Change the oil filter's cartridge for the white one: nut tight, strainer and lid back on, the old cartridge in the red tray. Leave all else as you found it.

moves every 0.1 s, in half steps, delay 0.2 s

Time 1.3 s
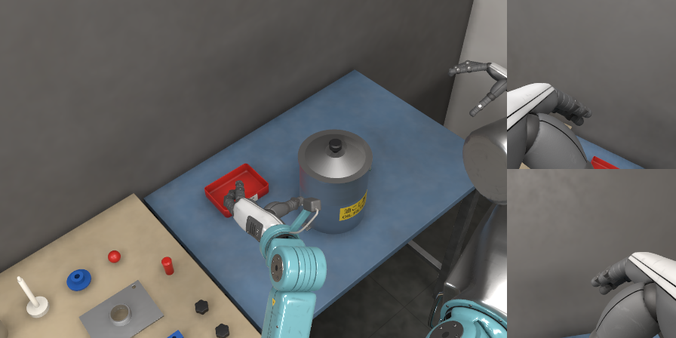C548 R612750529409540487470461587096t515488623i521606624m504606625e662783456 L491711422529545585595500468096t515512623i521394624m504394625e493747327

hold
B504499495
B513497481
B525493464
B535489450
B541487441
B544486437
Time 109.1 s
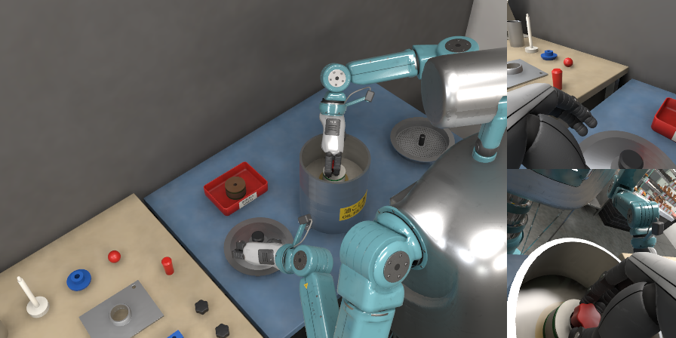C548 R531780500502600500468501405024t516527624i522566626m504566625e602723525 L482800457494570571600500509064t515493624i521414625m504414625e521780354

R498502504500590502500
R500500504500580502500e526436506
R500500504500570502500e512442501
R502502504502568500500e508478501
R502502502502570500500
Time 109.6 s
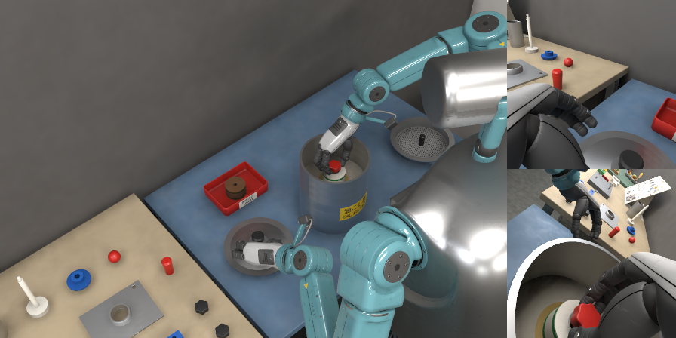C548 R531780499501600498409501460023t516527624i522566626m504565625e617712531 L482800457494570571600500509064t515493624i521414625m504414625e521780354

R500502504502574500500
R500502504502578500500
R500502504502592500500t501525491
R502500504502604502500
R502500504502612502500e422522472
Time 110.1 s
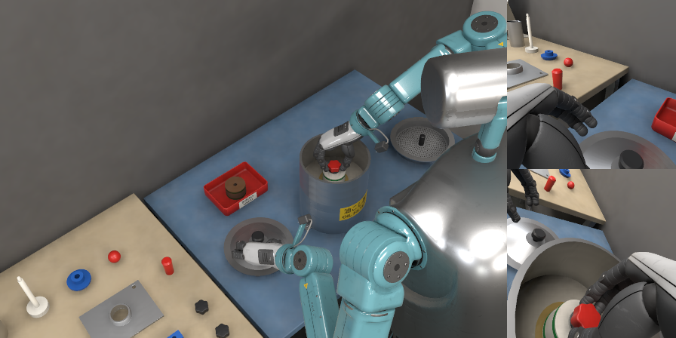C548 R531780499501600498403501525023t516527624i522566626m504565625e617712531 L482800457494571571600500509064t515493624i521414625m504414625e521780354

R500500504502614500500
R500500502502612498500
R502500502500612498500e412510448
R504500502502612498500e416480444
R502500502502612498500e428492445
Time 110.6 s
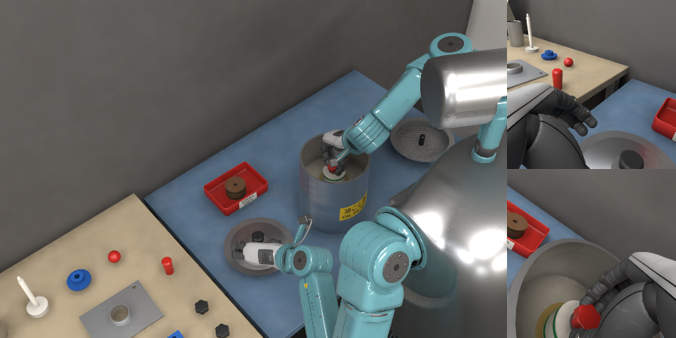C548 R531780500499600499469501595024t514526624i521565626m504565625e597720523 L482800457494571571600500509064t515493624i521414625m504414625e521780354

R502500500502612500500e442514448
R504500500502602500500e455506457
R502500500502562500500
hold
hold
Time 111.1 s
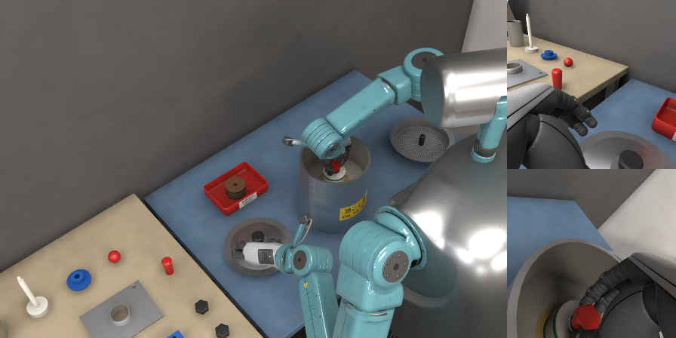C548 R531780500499600501560500580024t514526624i522565626m504565625e580720510 L482800457494571571600500509064t515493624i521414625m504414625e521780354

hold
R500500500500500500500
hold
hold
Rt504526492i499482494
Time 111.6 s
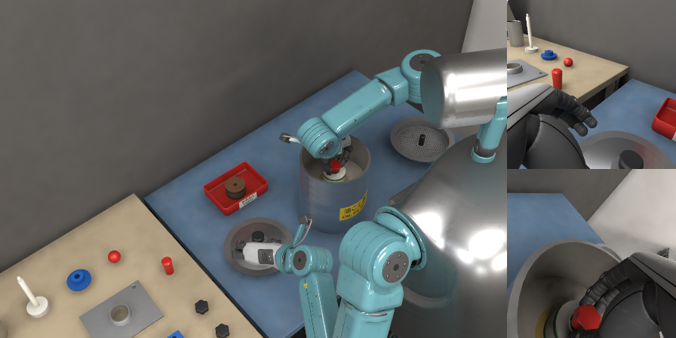C548 R531780500499600501564500577024t514526624i521565626m504565625e579720509 L482800457494571571600500509064t515493624i521414625m504414625e521780354

hold
R500500500500500500500
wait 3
R502500500500496500500t503517495i498488496m500495498
R502500500500492500500t501504499i500497499m500499499
R502500500500490500500t500499500i500501500m500501500
R502500500500484500500t499499500i501501500m500502500
R500500500498450500500t499499500i500502500m500502500e521494522
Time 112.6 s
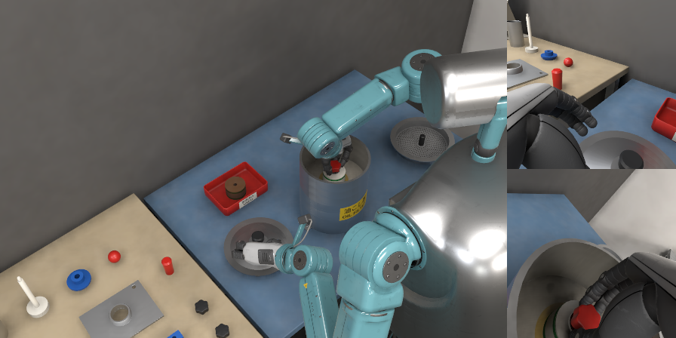C548 R531780500499600501562500578025t515526624i522565626m504565625e579720509 L482800457494571571600500509064t515493624i521414625m504414625e521780354

R500500500500414500500t499498500i500502500m500503500
R500500500500394500500t499495499i500508499m500506500
R500500500500390500500t500496500i499506500e559462548
R500500500498390500500t500498500i499504500
R502500500498390500500t501500500
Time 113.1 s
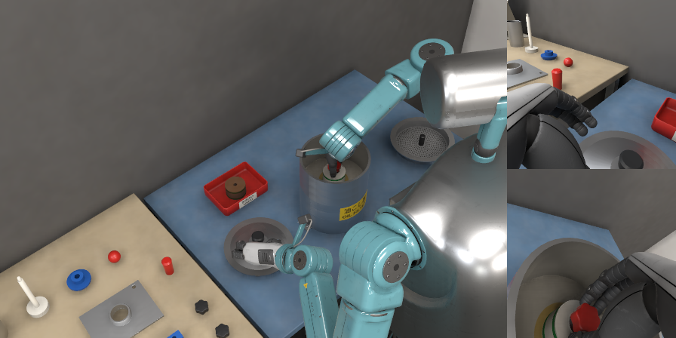C548 R531780500499600500512500599032t514522624i522569626m504569625e586716516 L482800457494571571600500509064t515493624i521414625m504414625e521780354

R502500500500390500500t501501500
R500500502500390500500
R498500502498390500500e584482532
R500500502498394500500
R500498502498410502500e543468509
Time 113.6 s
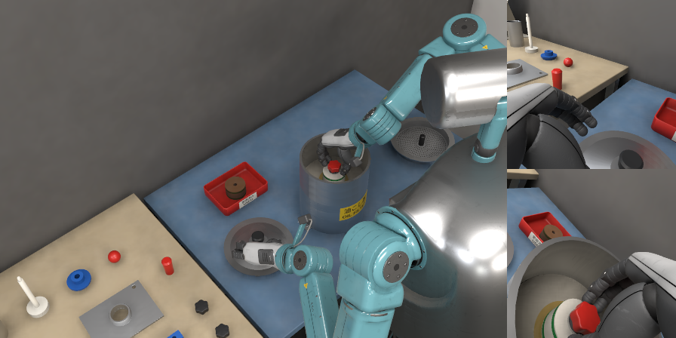C548 R531780500500600499422500563038t515520624i522573626m504573625e606710528 L482800457494570571600500509064t515493624i521414625m504414625e521780354

R498498502498426502500
R498500502498436500500
R498500502500440500500
R496498502500442502500e504520504
R498500502500442502500e507564511
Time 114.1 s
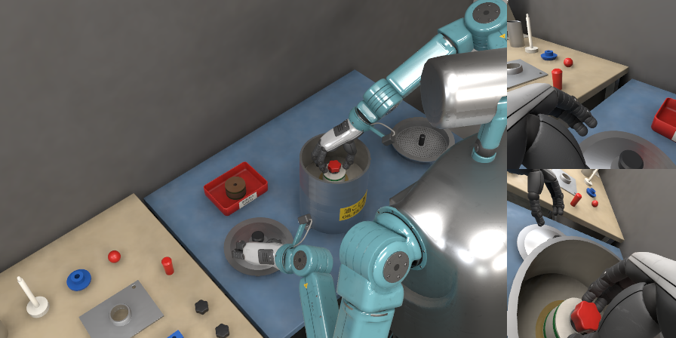C548 R531780500501600498401501489038t515520624i522573626m504573625e616702530 L482800457494571571600500509064t515493624i521414625m504414625e521780354

R500502500500442500500e509586511
R500500500500430500500e490598499
R500500500500412500500e467590488
R502500500500398500500
R500502498500390500500
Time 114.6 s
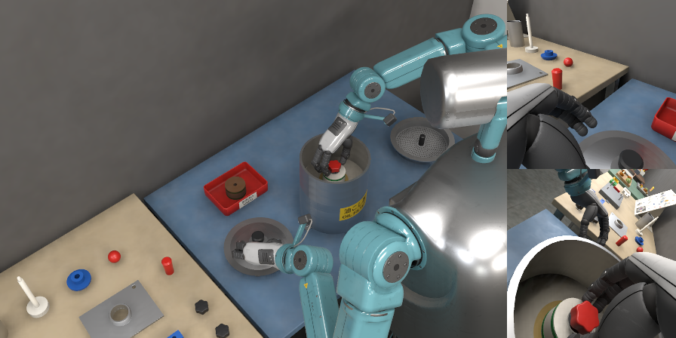C548 R531780500501600499421500439038t515520624i522573626m504573625e616717531 L482800457494571571600500509064t515493624i521414625m504414625e521780354

R498500498502388500500
R500500498502388500500e396494444
R500500500502388500500
R500500502502388500500
R500500500504388500500
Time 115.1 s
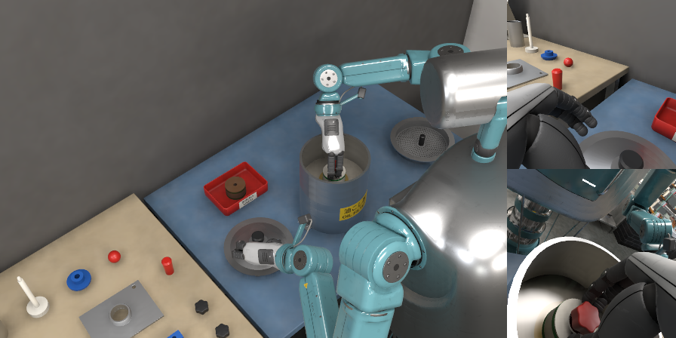C548 R531780500501600499506499400038t515520624i522573626m504573625e595726521 L482800457494571571600500509064t515493624i521414625m504414625e521780354

R500500502504388500500e433478433
R500500502506388500500
R500498504506388500500e469472464
R500498502504412500500
R500498502502456500500
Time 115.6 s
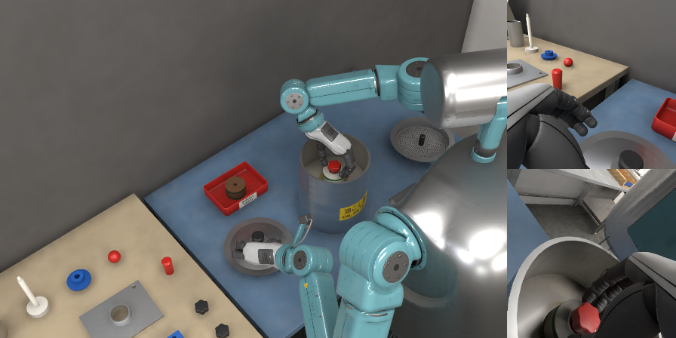C548 R531780499500600500588500452038t515520624i522573626m504573625e576722505 L482800457494571571600500509064t515493624i521414625m504414625e521780354

hold
hold
hold
Rt500502500i500496499m500498500
Rt500505500i500494499m500496500
Ri500494500
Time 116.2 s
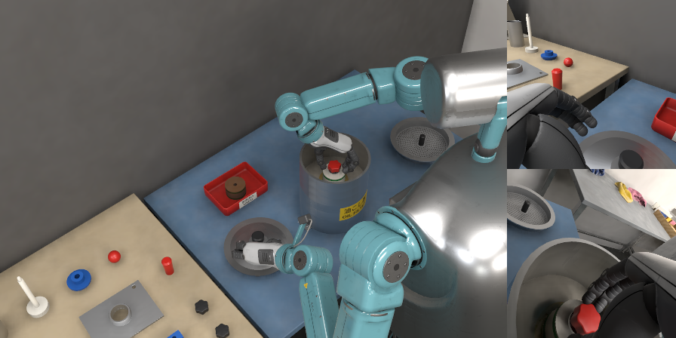C548 R531780500500600501599500490038t515520624i522573626m504573625e574719503 L482800457494571571600500509064t515493624i521414625m504414625e521780354

Rt500504500m500496500
Rt500504500i500496500m500496500
Rt500499500i500501500m500496501
Rm500496501
Rt500504499i499497499m500500499
Rt501514497i499490498m500497498
Rt501516496i499489497m500497498
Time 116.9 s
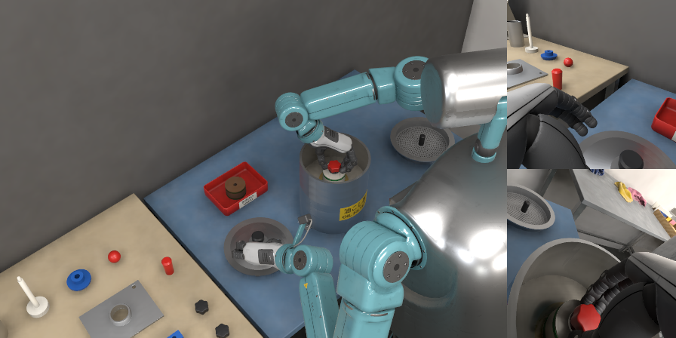C548 R531780500500600501599500489027t515525624i521567625m504567625e574719503 L482800457494571571600500509064t515493624i521414625m504414625e521780354

R500500500500508500500t501517496i500489497m500495499
R500500500500544500500t501518495i500488496m500495498
R500500500500586500500i499487496m500494498
R500502500500608500500t502519495e528512534
R500500500498610500500
R498500500500610500500t503521494i499486496m501494498
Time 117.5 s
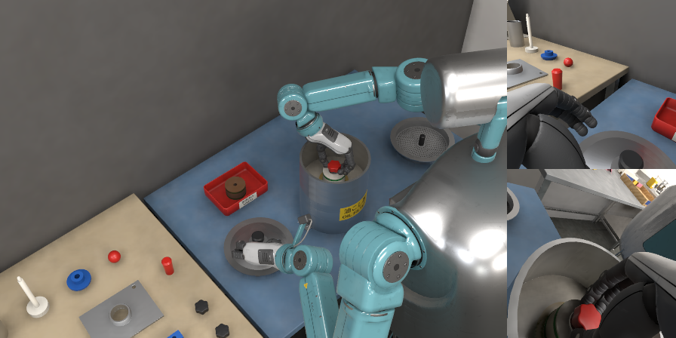C548 R531780500500600502587500450024t514527624i522566625m504566625e575721504 L482800457494571571600500509064t515493624i521414625m504414625e521780354

R498502500500612500500t504523493i499484495m501493498e579510570
R498502500500612500500t503524492i499482494m501492497
R498500502500612502500
R498502502500612502500e604498558
R498502502500612502500
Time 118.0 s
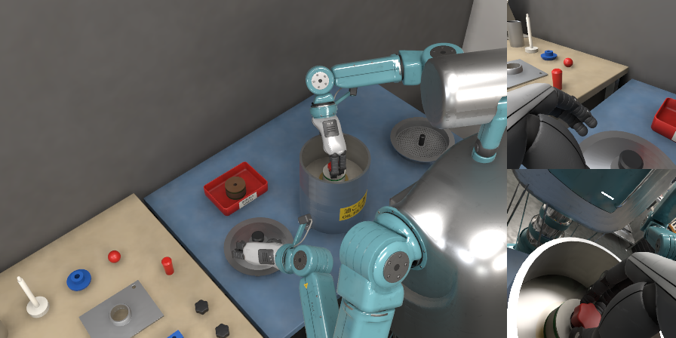C548 R531780500502600501504501400024t515527624i522566625m504566625e592724520 L482800457494570571600500509064t515493624i521414625m504414625e521780354

R498500502500604502500
R498502504500598502500e563452523
R498502504500588502500
R500502504502576502500
R500502504502568500500
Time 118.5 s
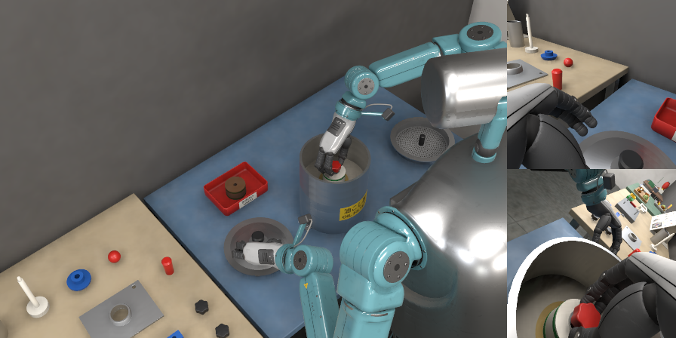C548 R531780500502600499421501439024t516527624i522566625m504566625e615719530 L482800457494570571600500509064t515493624i521414625m504414625e521780354

R500502502500568500500e510494503
R500502502502574500500e512534505
R500502504502582500500
R500502504502592500500
R500502504502602500500
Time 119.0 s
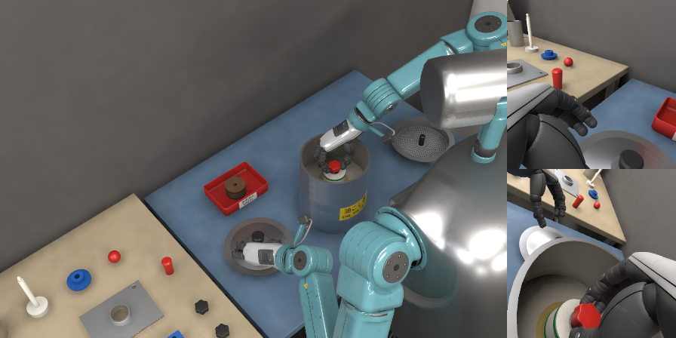C548 R531780499501600498400501500023t515527624i522566625m504566625e619713531 L482800457494571571600500509064t515493624i521414625m504414625e521780354

R500502504502610500500e427526477
R500502504502612500500
R500500504502614500500m500494498e409524457
R502502502500614500500e411512452
R502502502502612498500e410478445
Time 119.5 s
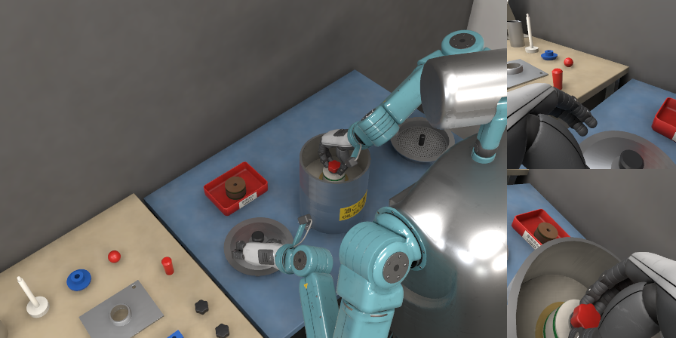C548 R531780499499600499442501581024t515527624i522565625m504565624e605721527 L482800457494571571600500509064t515493624i521414625m504414625e521780354

R502502502502612498500e418466444
R502500502502612498500
R502500502500610500500e445506450
R502500502500582500500e464494465
R502500500502540500500
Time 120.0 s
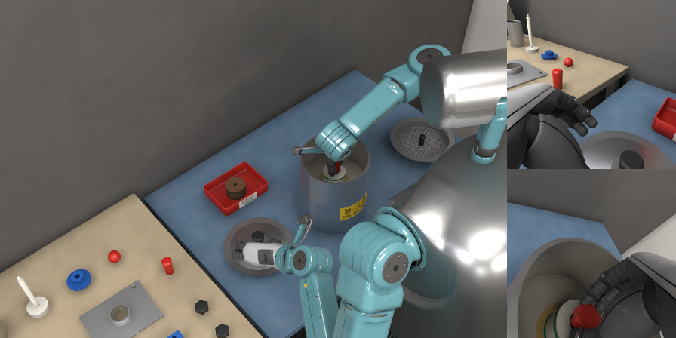C548 R531780500499600500539500592024t515527624i522565625m504565625e584720514 L482800457494571571600500509064t515493624i521414625m504414625e521780354

hold
hold
R500500500500500500500
Rt503525491
hold
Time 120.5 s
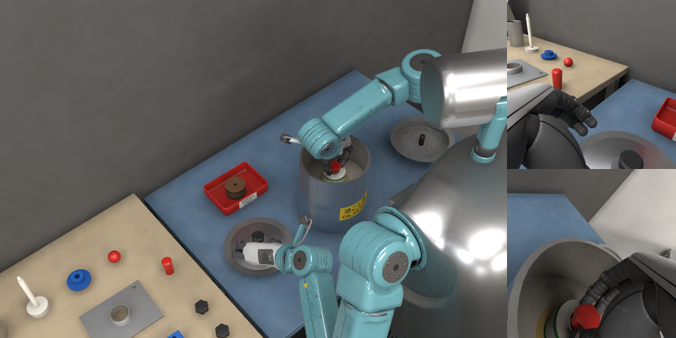C548 R531780500499600501563500578024t515527624i522565625m504566625e579720509 L482800457494571571600500509064t515493624i521414625m504414625e521780354

hold
hold
R500500500500500500500
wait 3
R502500500498496500500t502517495i499489497m500496499
R502500500498492500500t501504499i500497499m500499500
R502500500500490500500t500499500i500501500m500501500
R502500500500484500500t500499500i500501500m500502500
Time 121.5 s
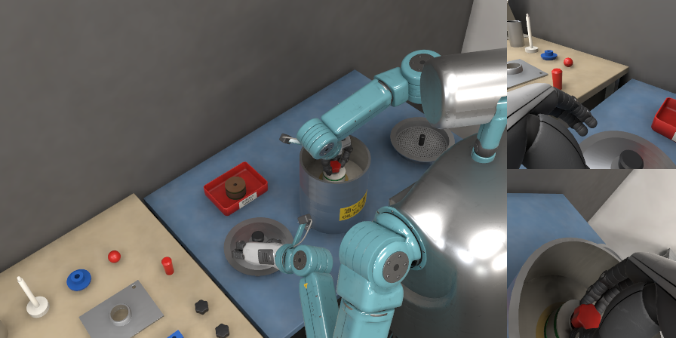C548 R531780500499600501563500578024t515527624i522566625m504566625e579720509 L482800457494571571600500509064t515493624i521414625m504414625e521780354

R502502500500452500500t499499500i500502500m500503500e521496522
R500502502500416500500t499498500i500502500m500503500
R500500502500396500500t499496500i500505500m500504500
R502498502500392500500t499496500m500504500e559462548
R502500500498394500500i499503500
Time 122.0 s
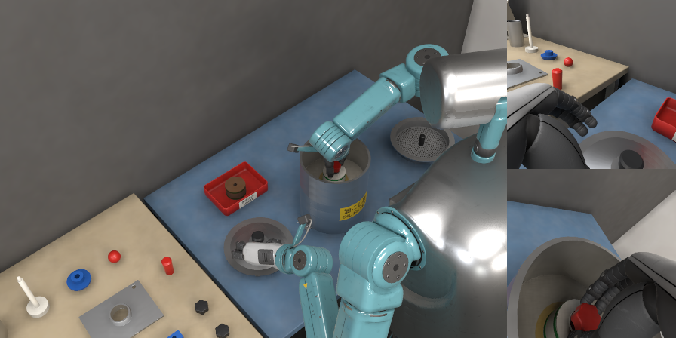C548 R531780500499600501532500595030t515523624i522568625m504569625e583718513 L482800457494571571600500509064t515493624i521414625m504414625e521781354

R500500498498394500500t500499500
R500500500498394500500
R500500500500392500500t500501500
R500500500500392500500e582482532
R500500500498396500500
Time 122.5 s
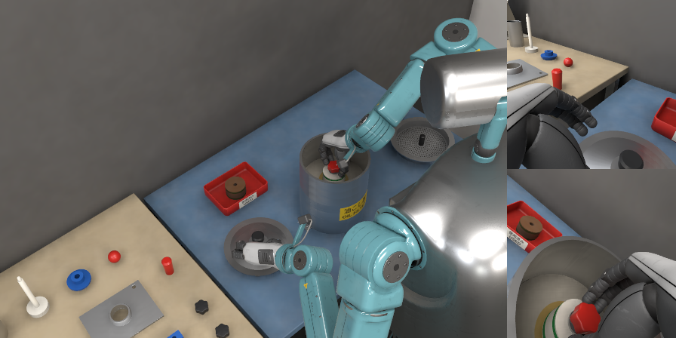C548 R531780500499600499439500579038t515520624i521572625m504573625e601711525 L482800457494570571600500509064t515493624i521414625m504414625e521780354

R500500502498408500500e547470511
R498500504498420500500
R498500502498428500500
R498498502498436502500
R496498502500442502500e502508502
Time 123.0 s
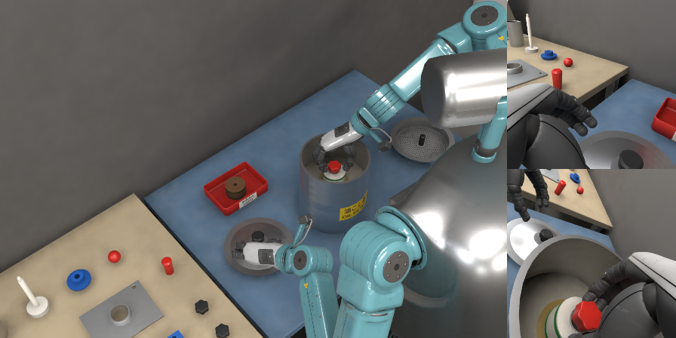C548 R532781500501600499400501503037t515521624i521572625m504573625e616704530 L482800457494571571600500509064t515493624i521414625m504414625e521780354

R496498502502446502500e509554511
R500500500500442500500e509588511
R502500500500426500500e496606502
R502500500500412500500e469596488
R500504500500402500500
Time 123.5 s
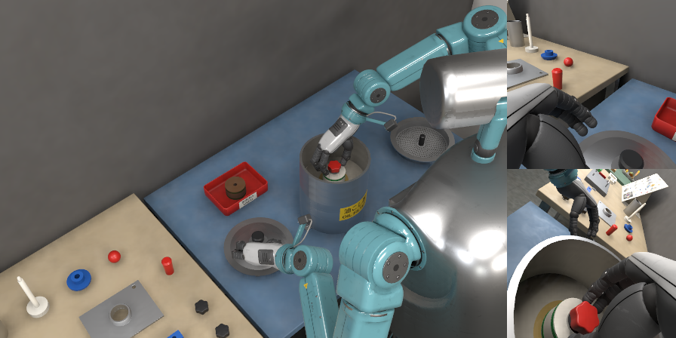C548 R531780500501600499413500451037t515521624i521572625m504573625e617711531 L482800457494571571600500509064t515493624i521414625m504414625e521781354

R498502500500396500500
R500500498500392500500e403506457
R500500498502390500500
R500500500502390500500
R500500500502392500500
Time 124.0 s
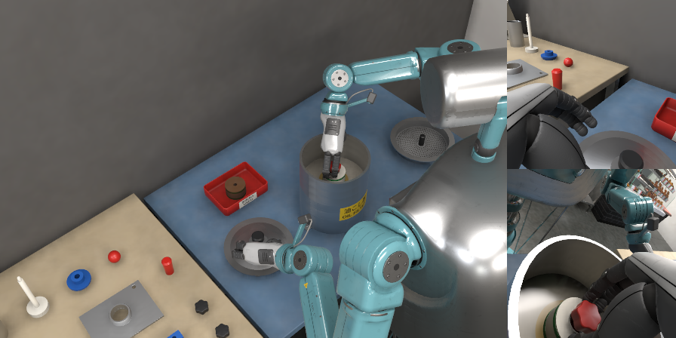C548 R531780500501600499482499402037t515521624i521572625m504573625e601726524 L482800457494571571600500509064t515493624i521414625m504414625e521780354

R500498500504392500500e417480432
R500498502504392500500
R500500502504392500500
R500500504504394500500e463478459
R498498504504426500500
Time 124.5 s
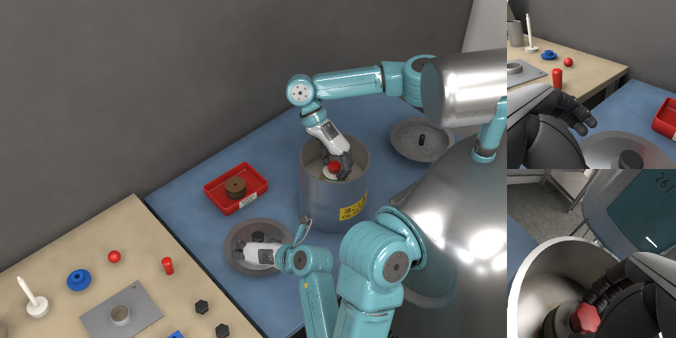C548 R531780499500600499572499431037t515521624i521572625m504573625e579723508 L482800457494571571600500509064t515493624i521414625m504414625e521780354

R500498502504468500500
hold
R500500502502500500500
hold
hold
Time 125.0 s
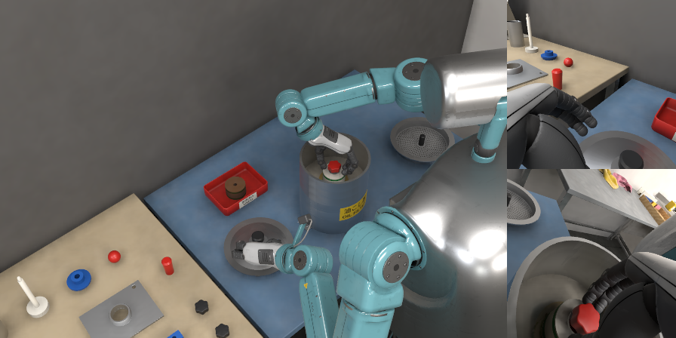C548 R531780500500600501597500476037t515521624i521572625m504573625e574720503 L482800457494571571600500509064t515493624i521414625m504414625e521780354

Rt500504500i500496500m500496500
Rt500505500i500495500m500495500
Ri500495500
Rt500504500i500495500m500495500
Rt500499500i501500500m500495500
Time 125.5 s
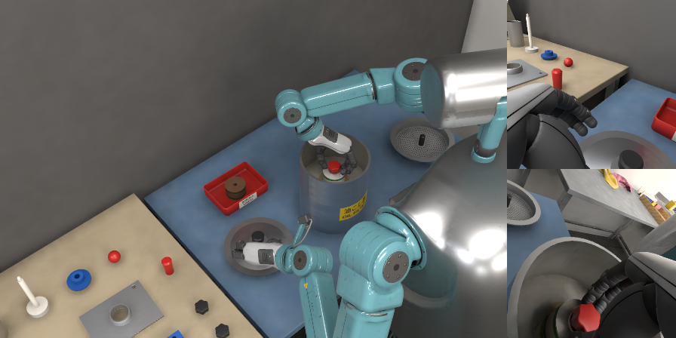C548 R531780500500600501597500476030t515524624i521569625m504569625e574720503 L482800457494571571600500509064t515493624i521414625m504414625e521780354

hold
Rt501504499i500496499m501500500
Rt502516496i499488497m501496498
Rt502521494i499485496m501494497
Rt502520494m500493497
R500500500500516500500t502521494i499486496
R500500500500556500500
R500500500500592500500
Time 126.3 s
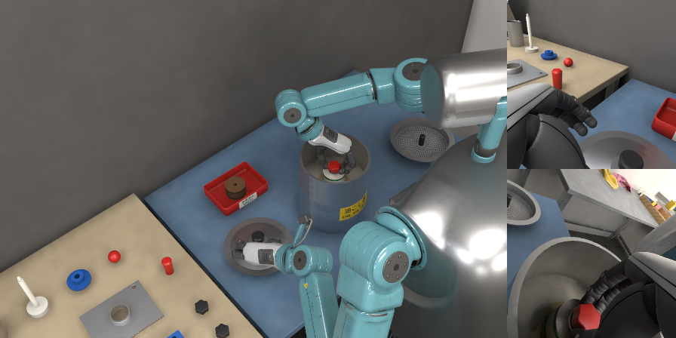C548 R531780500500600501597500475024t515527624i522566625m504565625e574720503 L482800457494571571600500509064t515493624i521414625m504414625e521780354

R500502500500606500500e543512547
R500502500500608500500
R500500502500610500500t503523493i499484495m501492498
R500500502500610502500t503526491i499482494m501491497e589508573
R500502502500608502500t503529489i498480492m501490496
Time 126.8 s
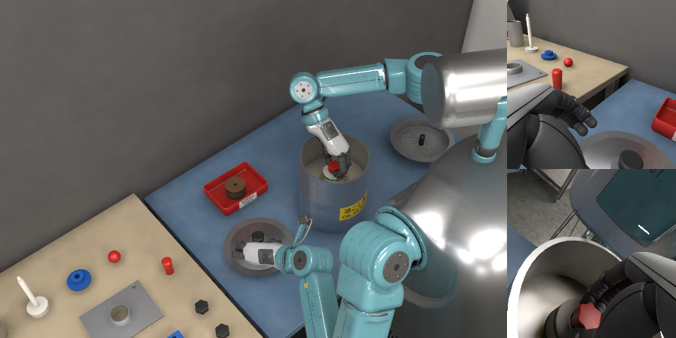C548 R531780500502600501546500411024t515527624i522566625m504565625e582723512 L482800457494570571600500509064t515493624i521414625m504414625e521780354

R500502502500608500500i498480493e600498557
R498502502498610500500
R498500502500606502500m500490496
R500500502500598502500e572466527
R498502502500590502500e549442518
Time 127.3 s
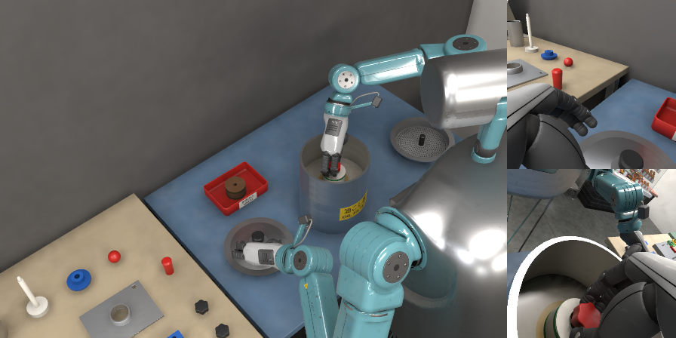C548 R531780500502600499451500413023t515528624i522566625m504565625e607724527 L482800457494571571600500509064t515493624i521414625m504414625e521781354

R498502504502582500500
R500502502502574500500
R500502502500570500500e514494503
R500502502500576500500e514550503
R500502502500586500500e504580498
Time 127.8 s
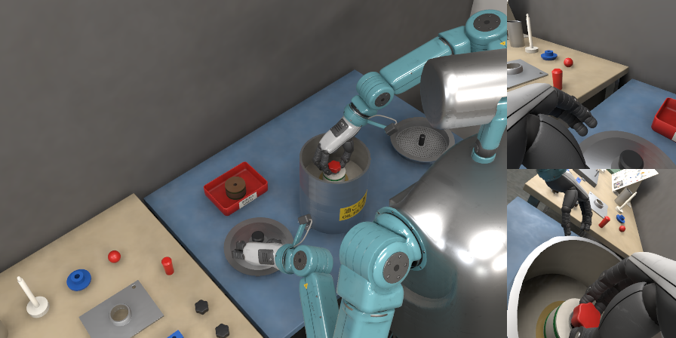C548 R531780499501600499404501471023t515528624i522566625m504565625e618712531 L482800457494570571600500509064t515493624i521414625m504414625e521781354

R500502504502596500500
R500502504502604500500
R500500504502590500500
R500500504502550502500
hold
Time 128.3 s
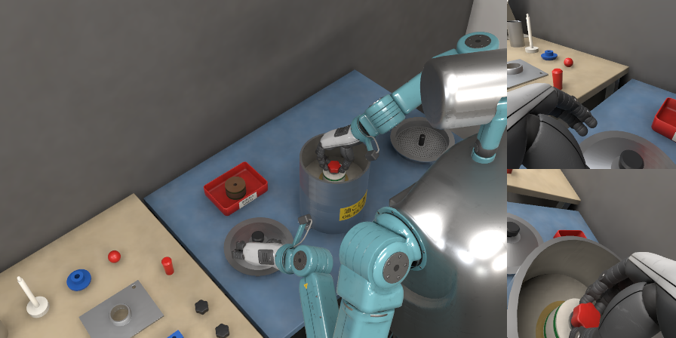C548 R531780499500600499413500550023t515528624i522566625m504565625e615725530 L482800457494571571600500509064t515493624i521414625m504414625e521781354

R500500504500502500500
hold
R500500504500502498500
R500500504500518498500
R500500504500540500500
R500500502500552500500
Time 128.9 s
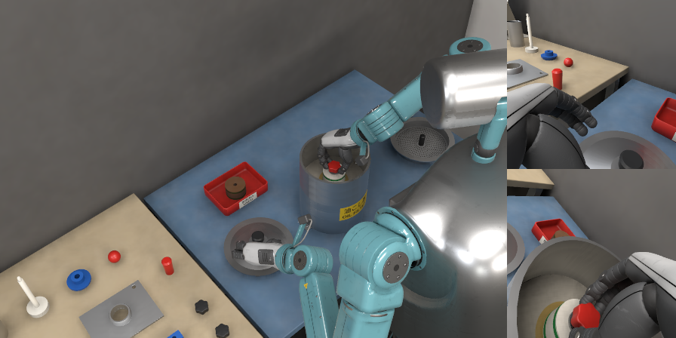C548 R531780499499600499422500562023t515527624i522566625m504565625e611727528 L482800457494571571600500509064t515493624i521414625m504414625e521781354

R500500502500554498500
R500500502500554498500e454508477
R502500502500554498500e456496477
R502500502500554498500e454480477
R502502502502554500500e454470477
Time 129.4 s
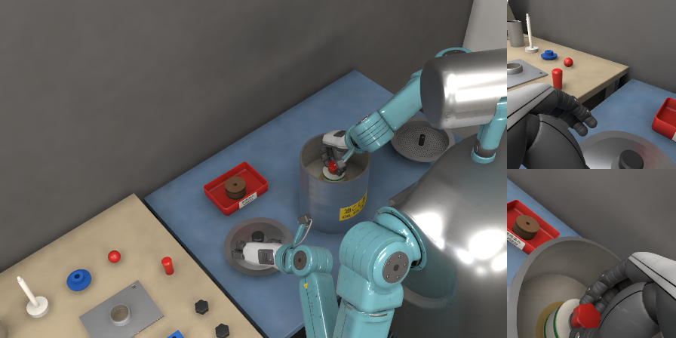C548 R531780499498600499454500589023t515527624i522566625m504565625e601731523 L482800457494571571600500509064t515493624i521414625m504414625e521781354

R502500502502554500500e456466477
R502500502500554498500e458466475
R502500502498554498500e460468475
R502500502500554498500e466472475
R502500502500554498500t506529489m501491497
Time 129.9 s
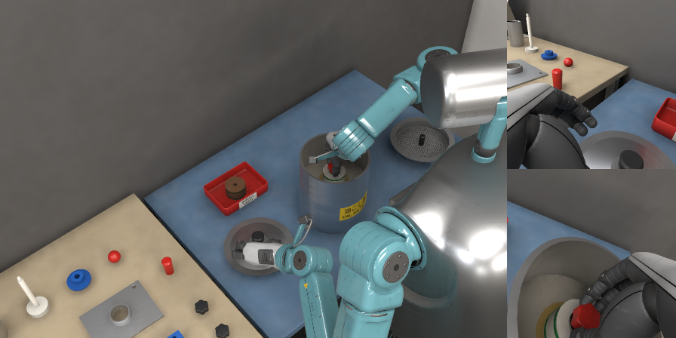C548 R531780500498600500502500600023t514527624i522565625m504565625e589724517 L482800457494571571600500509064t515493624i521414625m504414625e521780354

R502500500500554500500e474500476
R504500500498556500500e476494478
R504500500498554500500t510530489e477486478
R502500500500536498500
Rt513530489
